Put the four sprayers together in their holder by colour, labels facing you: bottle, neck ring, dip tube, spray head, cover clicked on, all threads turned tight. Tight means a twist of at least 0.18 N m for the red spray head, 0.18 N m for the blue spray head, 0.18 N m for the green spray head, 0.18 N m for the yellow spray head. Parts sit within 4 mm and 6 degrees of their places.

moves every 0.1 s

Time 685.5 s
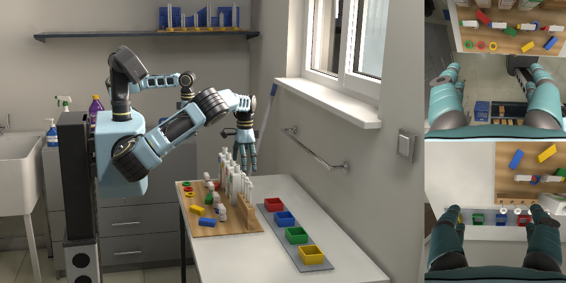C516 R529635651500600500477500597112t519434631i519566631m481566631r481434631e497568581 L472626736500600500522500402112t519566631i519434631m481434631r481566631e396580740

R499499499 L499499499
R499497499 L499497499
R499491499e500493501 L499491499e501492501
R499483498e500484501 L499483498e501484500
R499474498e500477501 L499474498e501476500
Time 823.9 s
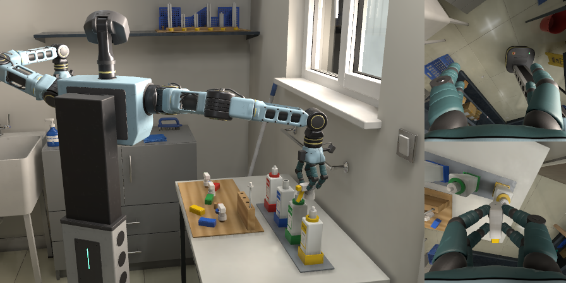C516 R582639604500600500549500413015t519486630i519517631m481516631r481485630e505572605 L327599770500600500595500470112t519566631i519434631m481434631r481566631e285553707

R509504479499489499500
R505504489
R502505495
R500504499
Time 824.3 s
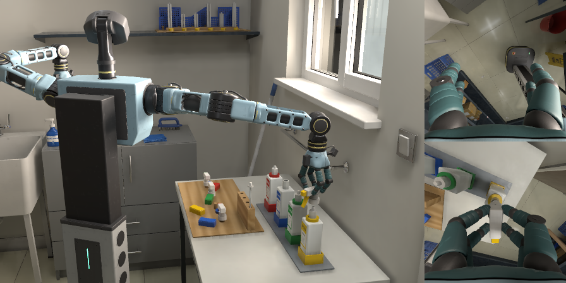C516 R583641600501600499555499416015t519486630i519517631m481516631r481485630e508574607 L327599770500600500595500470112t519566631i519434631m481434631r481566631e285553707

R499503500
R499502500
hold
hold
hold
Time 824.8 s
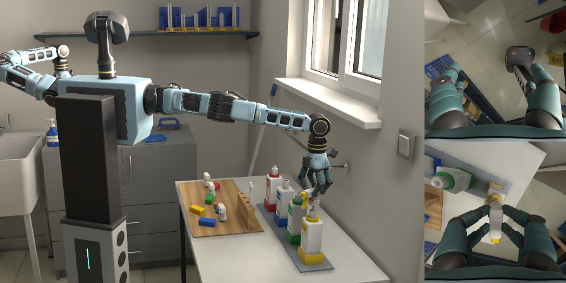C516 R583642600501600499555499416015t519486630i519517631m481516631r481485630e508574607 L327599770500600500595500470112t519566631i519434631m481434631r481566631e285553707

hold
R499500500t500525486m500458469
hold
hold
hold
hold
hold
R499499501
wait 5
R499500500499500501500
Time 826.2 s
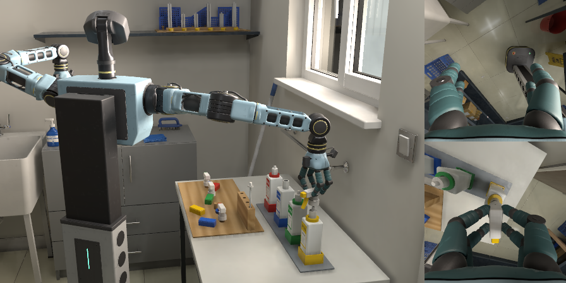C516 R583642600501600499555499416015t519486630i519517631m481516631r481485630e508574607 L327599770500600500595500470112t519566631i519434631m481434631r481566631e285553707

R499502500
R500504500
R500505500
R499505500
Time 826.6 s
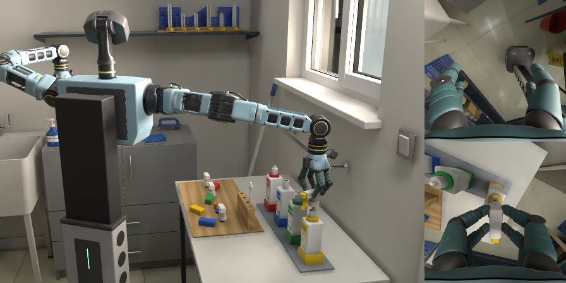C516 R584643600500600498555499416015t519486630i519517631m481516631r481485630e509575608 L327599770500600500595500470112t519566631i519434631m481434631r481566631e285553707

R499506500e499507499
R499506500e498507499
R499506500e499505500
R499505500
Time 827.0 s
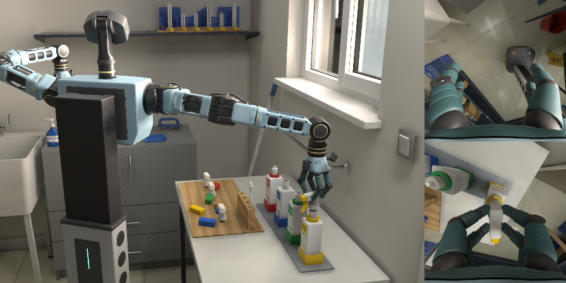C516 R583645600500600498555498416015t519486630i519517631m481516631r481485630e508577608 L327599770500600500595500470112t519566631i519434631m481434631r481566631e285553707

R499505500
R499505500
R499504500
hold
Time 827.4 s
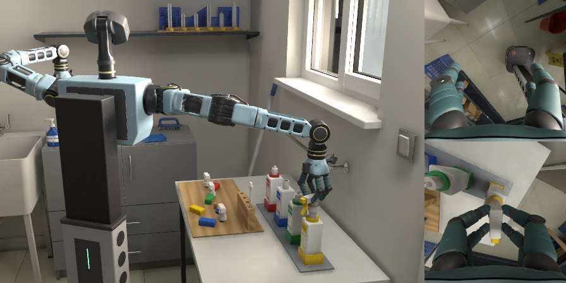C516 R583647600500600498555498416015t519486630i519517631m481516631r481485630e509577608 L327599770500600500595500470112t519566631i519434631m481434631r481566631e285553707

hold
R499500501
hold
hold
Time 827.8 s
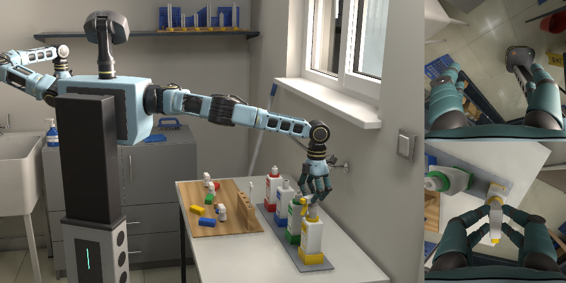C516 R583648600500600498555498416015t519486630i519517631m481516631r481485630e509577608 L327599770500600500595500470112t519566631i519434631m481434631r481566631e285553707

R499501500
R499503500
R499504500
R499505500
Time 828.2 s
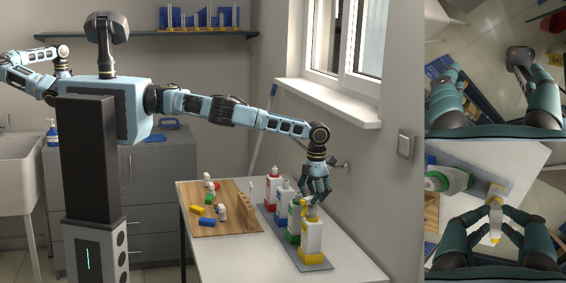C516 R583649600500600498555498416015t519486630i519517631m481516631r481485630e509578608 L327599770500600500595500470112t519566631i519434631m481434631r481566631e285553707

R499505500
R499505500
R499505500
R499499500
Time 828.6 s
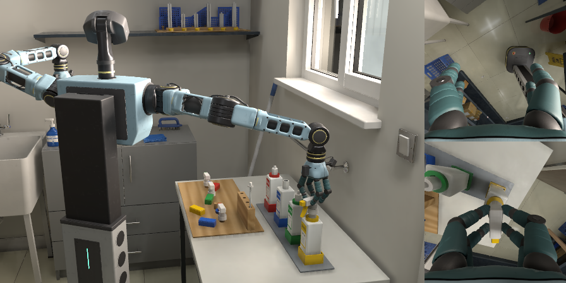C516 R583650600500600498555498416015t519486630i519517630m481516631r481485630e509578608 L326599770500600500595500470112t519566631i519434631m481434631r481566631e285553707

Rt500525487i500458469
hold
hold
hold
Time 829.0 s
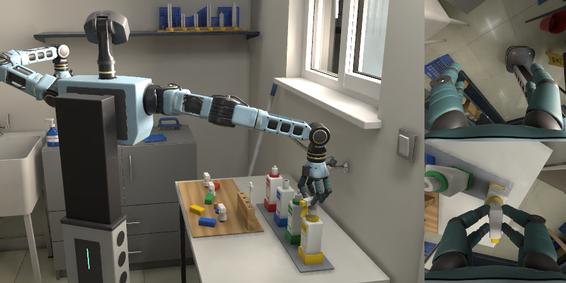C516 R583650600500600498555498416015t519486630i519517630m481516631r481485630e509578608 L327599770500600500595500470112t519566631i519434631m481434631r481566631e285553707

hold
R499500500500512500500
R500500500500526500500
R501500500500546500500
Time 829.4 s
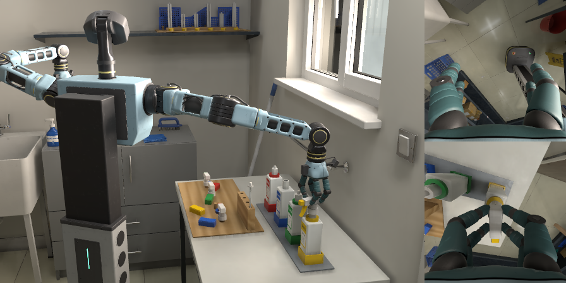C516 R583650600500600498540499408015t519486630i519517630m481516631r481485630e509578608 L327599770500600500595500470112t519566631i519434631m481434631r481566631e285553707

R501500500500561500500
R500500500500570500500e503499503
R500500499500573500500
R500500499500574500500
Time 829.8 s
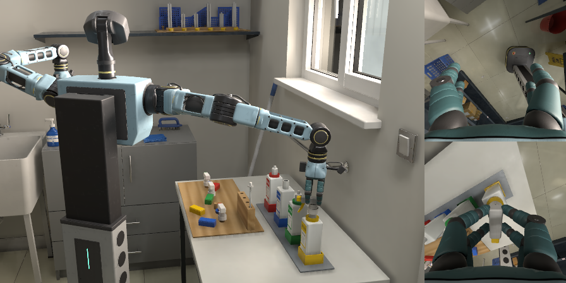C516 R584650600499600499462499408015t519486630i519517630m481516631r481485630e510577610 L327599770500600500595500470112t519566631i519434631m481434631r481566631e285553707

R500500499500575500500
R499500499499575500500e501498501
R499500499499575500500
R499500499500574500500
